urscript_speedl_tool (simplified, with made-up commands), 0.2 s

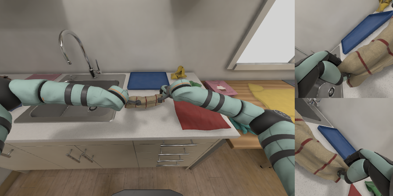R 87 387 421, -8 98 20, -17 -21 96, 2, tips 14 35 102, 18 49 104, 4 50 104. L -112 387 385, 2 98 22, 17 21 -96, 0, tips 13 -36 102, 17 -48 104, 3 -47 104. Base. Head 0 35. Camera 1364, 0 68 73, 100 0 0

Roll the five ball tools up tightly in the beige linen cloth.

right: speedl(in_tool([0.012, 0.032, 0.011, -0.15, -0.06, 0.13]), a=5)
right: rq_move(255)
right: set_thumb([0.000, 0.000, 0.000])
right: set_index([0.000, 0.000, 0.000])
right: set_middle([0.000, 0.000, 0.000])
left: speedl(in_tool([-0.009, -0.069, 0.013, 0.16, 0.07, 0.15]), a=5)
left: rq_move(255)
left: set_thumb([0.000, 0.000, 0.000])
left: set_index([0.000, 0.000, 0.000])
left: set_middle([0.000, 0.000, 0.000])
set_base([0.000, 0.000, 0.00])
set_head([0.00, 0.00])
